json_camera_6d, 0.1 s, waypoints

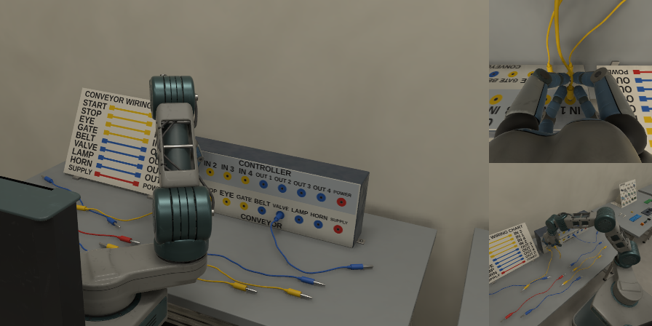R -179 31 1697, 8 79 61, -35 -55 75, 17, tips 0 -15 157, 18 0 158, 0 21 159, -21 0 159. Base. Camera 1625, 5 -92 -38
{"arm": {"position": [-0.179, 0.031, 1.697], "rotation": [-0.932, 0.278, -0.234, -0.355, -0.553, 0.754], "gripper": 0.017, "thumb": [0.000, -0.015, 0.157], "index": [0.018, 0.000, 0.158], "middle": [0.000, 0.021, 0.159], "ring": [-0.021, 0.000, 0.159]}, "base": [0.000, 0.000, 0.000]}

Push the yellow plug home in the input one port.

{"arm": {"position": [-0.178, 0.031, 1.699], "rotation": [-0.934, 0.270, -0.234, -0.349, -0.550, 0.759], "gripper": 0.000, "thumb": [0.000, -0.005, 0.152], "index": [0.002, 0.000, 0.150], "middle": [0.000, 0.003, 0.150], "ring": [-0.002, 0.000, 0.150]}, "base": [0.000, 0.000, 0.000]}
